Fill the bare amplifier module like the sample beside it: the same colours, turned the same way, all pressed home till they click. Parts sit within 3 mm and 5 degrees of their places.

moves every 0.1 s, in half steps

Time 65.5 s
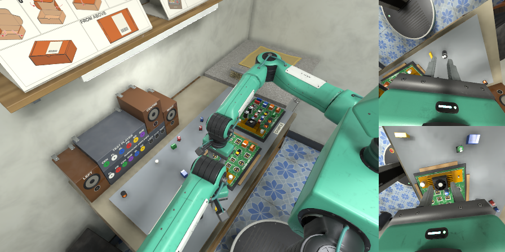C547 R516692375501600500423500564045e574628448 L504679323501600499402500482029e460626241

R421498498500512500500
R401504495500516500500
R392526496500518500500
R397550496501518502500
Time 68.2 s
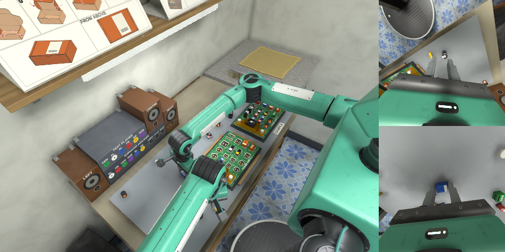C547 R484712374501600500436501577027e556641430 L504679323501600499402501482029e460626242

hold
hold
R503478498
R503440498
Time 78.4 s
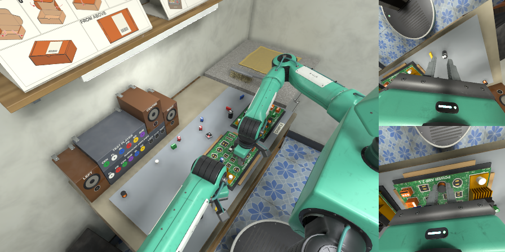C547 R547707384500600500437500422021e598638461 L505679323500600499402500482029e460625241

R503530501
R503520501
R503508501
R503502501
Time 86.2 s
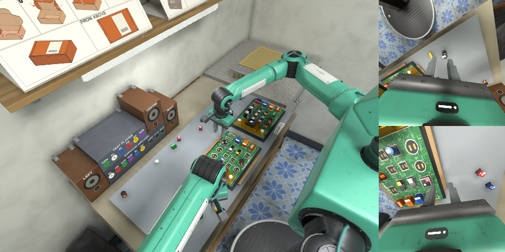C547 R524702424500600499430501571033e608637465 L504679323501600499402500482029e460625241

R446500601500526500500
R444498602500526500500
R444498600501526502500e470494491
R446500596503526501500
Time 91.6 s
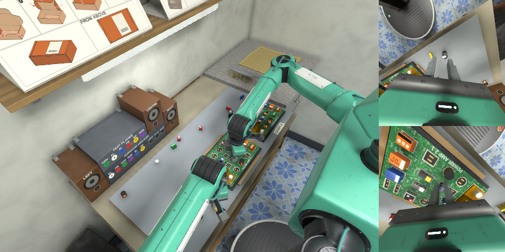C547 R538708389500600500512500401014e596639460 L504679323501600499402500482029e460626241

R504504500
R504502500
hold
hold
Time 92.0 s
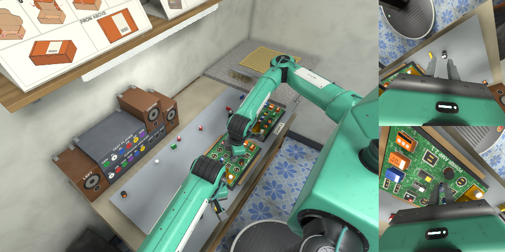C547 R538708389500600500512500401014e596639460 L504679323501600499402501482029e460626241

hold
R503502498499500498516
hold
R503500501
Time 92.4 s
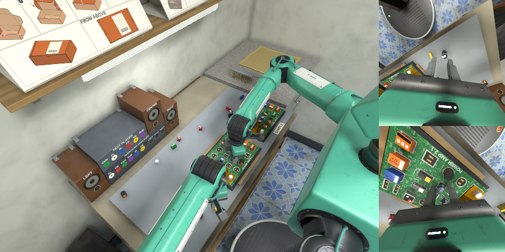C547 R538708389501600500512500401030e596639460 L504679323501600499402501482029e460626241

R503498501
R503492501
R502460499
R498430501500502500500
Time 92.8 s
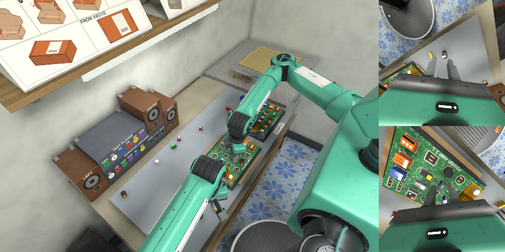C547 R538704389501600500512500401030e596637461 L504679323501600499402501482029e460626241

R476446514500510500500
R450480530500518500500
R419498547500526500500
R397500557500532500500e463496484
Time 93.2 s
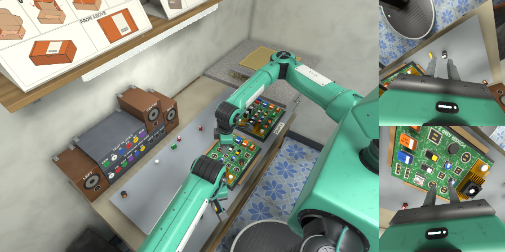C547 R524698397501600500496500400030e594634460 L504679323501600499402500482029e460626241

R390498561501536502500
R390498561501538502500
R389498564501538502500
R389500564501536502500
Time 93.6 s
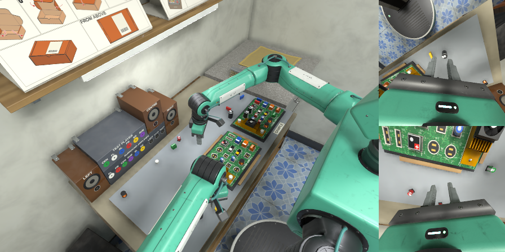C547 R500698411501600499468500405030e583634454 L504679323501600499402500482029e460626241

R389502564501536502500
R393510562501536502500
R415534549501528502500
R445554533502518503500
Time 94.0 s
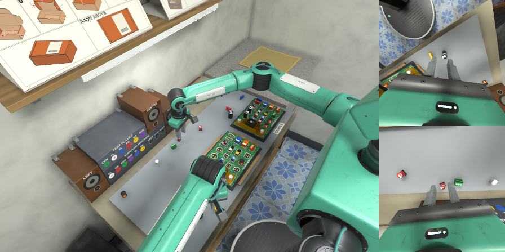C547 R479703423502600499447500415030e570637445 L504679323501600499402501482029e460626241

R473542517502510503500
hold
hold
hold
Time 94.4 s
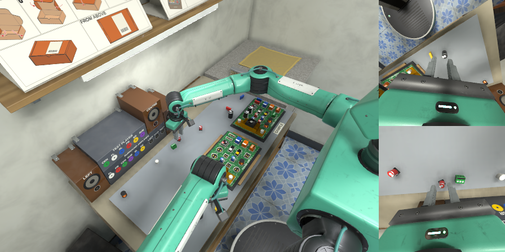C547 R477706424500600500445500417030e568640443 L504679323501600499402500482029e460626241

R502512499
R500524500
R503522501
R503512501
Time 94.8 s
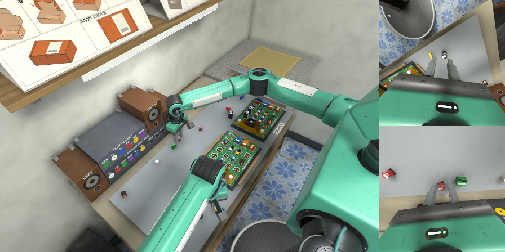C547 R476711424500600500445500416030e567642442 L504679323501600499402501482029e460626241

R504506500
hold
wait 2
R503498501500500500470
hold
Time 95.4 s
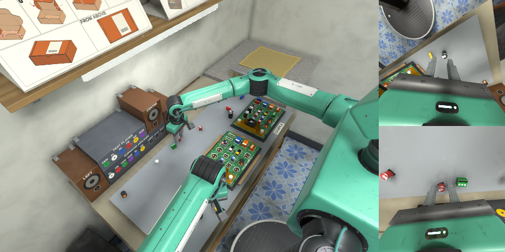C547 R476711424500600500445500416030e567642442 L504679323501600499402501482029e460626241

hold
hold
R514478492500510500500
R531440478500528500500
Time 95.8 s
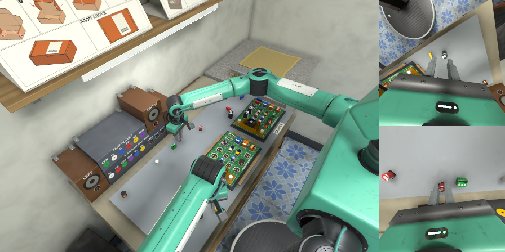C547 R477710423500600500443500418014e568642443 L504679323501600499402501482029e460626241

R554420461500550500500
R575426445500570500500
R587450438499582498500e541468532
R589478437499586498500
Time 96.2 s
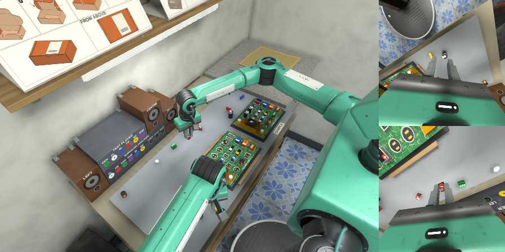C547 R491695412500600500411500454014e577633450 L504679323501600499402501482029e460626241

R588496435499586498500
R589502434499586498500
R589500434499586498500
R588500435497586499500
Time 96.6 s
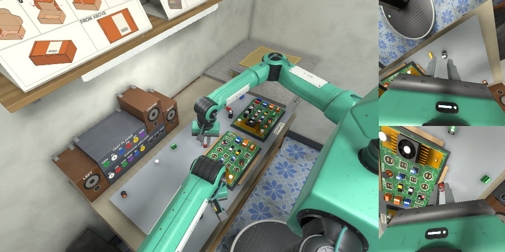C547 R510695399500600501402500517014e584632455 L504679323501600499402501482029e460626241

R588500435498586501500
R590500436500586500500
R578502443499574498500
R558504456499556498500
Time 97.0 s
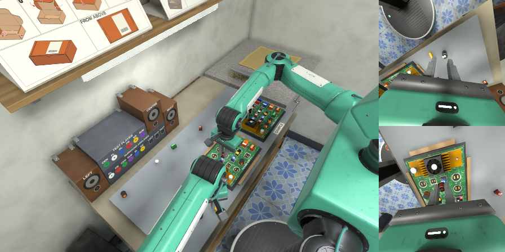C547 R528695385500600500430500571014e587633456 L504679323501600499402501482029e460626241

R535522476499534498500
R516548491e499526498
R505550497e500524500
R502526499
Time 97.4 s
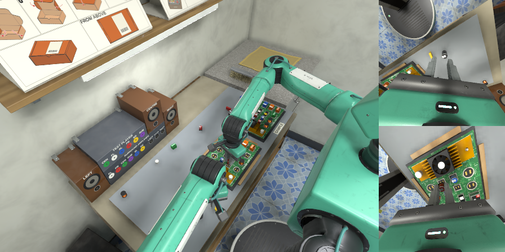C547 R532703382501600500441501581014e587638456 L504679323501600499402501482029e460626241

hold
hold
hold
R503506501
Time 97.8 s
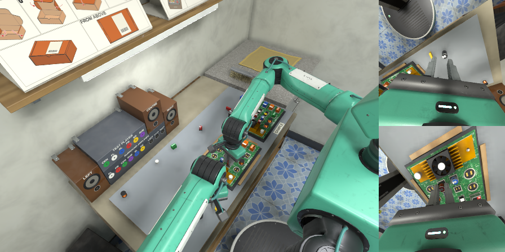C547 R532704382501600500441500581014e587638456 L504679323501600499402501482029e460626241

R503512501
R504512500
R504512500
R503520501
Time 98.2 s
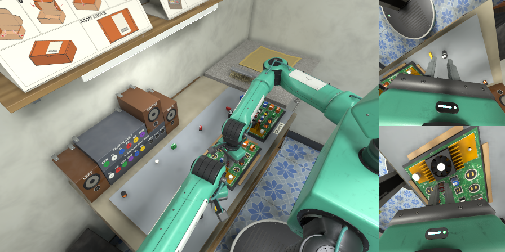C547 R532707382501600500441500581014e587640456 L504679323501600499402501482029e460626241

R502530499
R502532499
hold
R504514500
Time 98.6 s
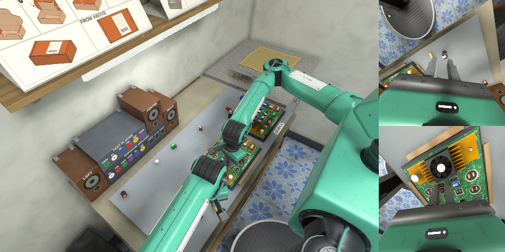C547 R532708382500600500441500581014e587640456 L504679323501600499402500482029e460626241

R504502500
R504500500
hold
hold
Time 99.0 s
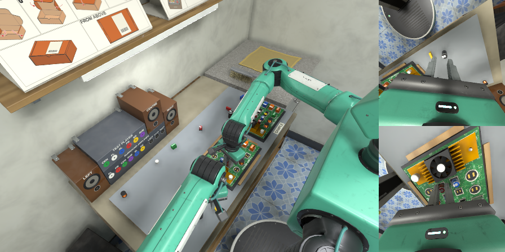C547 R532708382500600500441500581014e587641456 L504679323501600499402501482029e460626241

hold
R504500500500500500511
hold
hold
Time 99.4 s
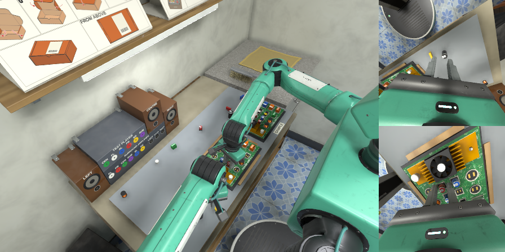C547 R533708382500600500441500581025e587641456 L504679323501600499402501482029e460626241

hold
R500492500
R500460500
R498428501
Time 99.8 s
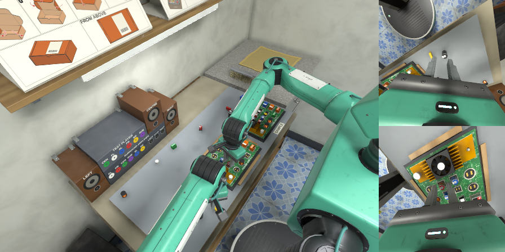C547 R532705382500600500441500581025e587639456 L504679323501600499402501482029e460626241

R477434513
R448460526500498500500
R418482541500496500500
R398494552500496500500e466492480
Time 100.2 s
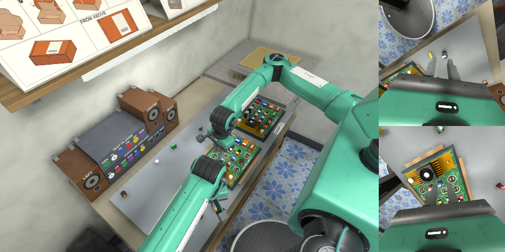C547 R518695389501600500439500580025e585634455 L504679323501600499402500482029e460626241

R390498554500496500500
R389498555500494500500
R390500557501494502500
R390504557501494502500
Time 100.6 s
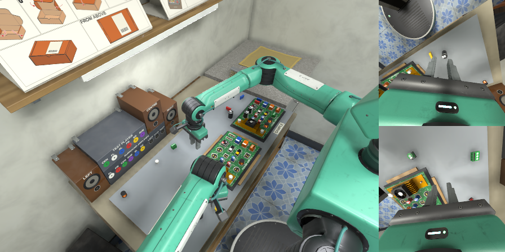C547 R497695400501600500437501578025e575633449 L504679323501600499402500482029e460626241

R390518557
R392534553501496502500
R416554542501496502500
R443562529
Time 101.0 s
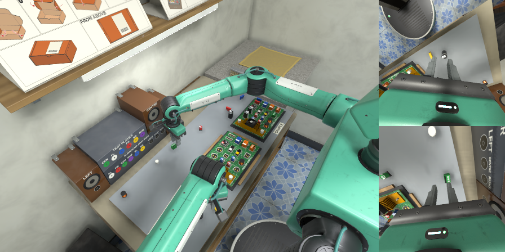C547 R473704411502600499434502575025e563638438 L504679323501600499402501482029e460626241

R473542517502498503500
hold
R503500501
hold
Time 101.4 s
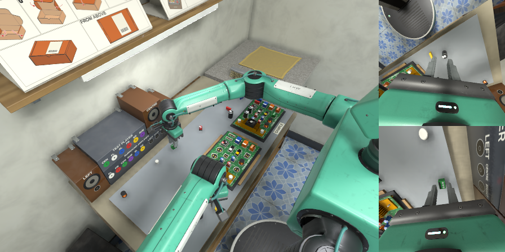C547 R470707413501600500434500575025e560641435 L504679323501600499402500482029e460626242

R502502499500500500507
R503512501
R503520501
R504520500
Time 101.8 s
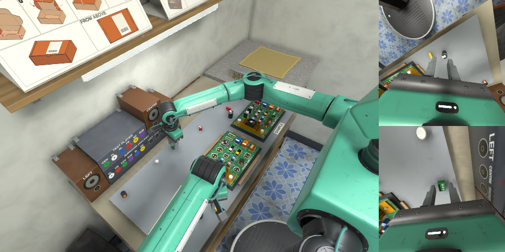C547 R470710413501600500434501575032e560642435 L504679323501600499402501482029e460626241

R503512498
R502504499
R503500501
hold
hold
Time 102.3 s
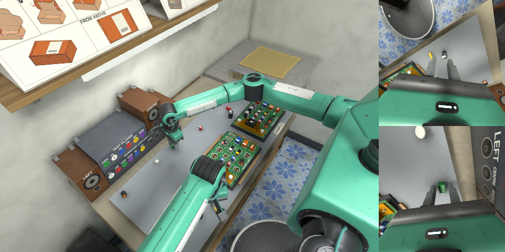C547 R470712413501600500434501575032e560643435 L504679323501600499402501482029e460626241

hold
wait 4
R504496500500500500468
hold
R503498501
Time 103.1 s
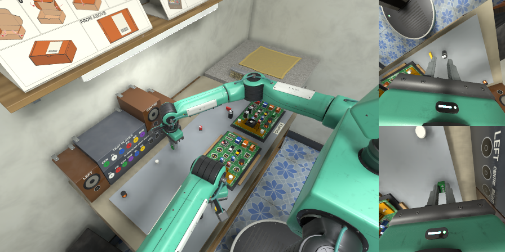C547 R471712413501600500434501575017e560643435 L504679323501600499402501482029e460626241

hold
R519478496
R547440490501498502500
R583428484501496502500
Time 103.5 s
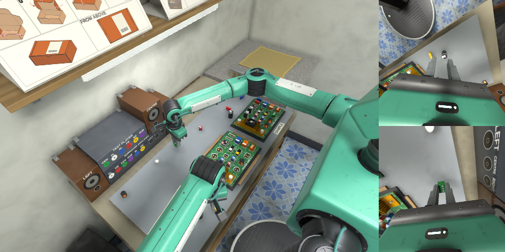C547 R477704411500600501433499574017e564640439 L504679323501600499402501482029e460626241

R613448476500494500500
R628476475499492498500
R631492473499492498500
R632500470498492497500e575494548
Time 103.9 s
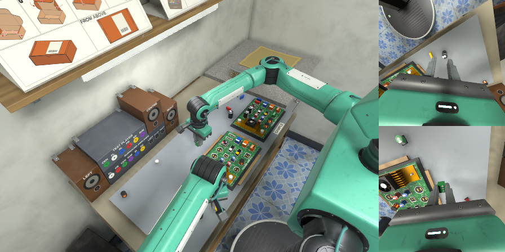C547 R500699406499600501429499571017e581636453 L504679323501600499402501482029e460626241

R633500472498492497500
R633500472499494498500
R633500472499494498500
R633500472499492498500
